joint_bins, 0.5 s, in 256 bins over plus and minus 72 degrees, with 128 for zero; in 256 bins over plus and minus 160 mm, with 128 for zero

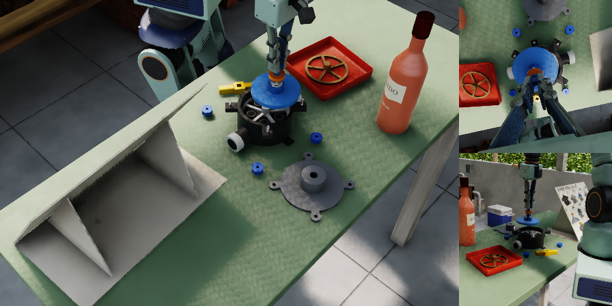R joints 58 18 16 105 -6 57 -17, 355 -325 201, 1 -1 -100, -40 -92 0, 9. Torso joints 431. Camera 590 -1219 992, -23 60 -77, 93 36 0

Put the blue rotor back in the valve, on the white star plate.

129 131 126 135 127 118 126 0 128
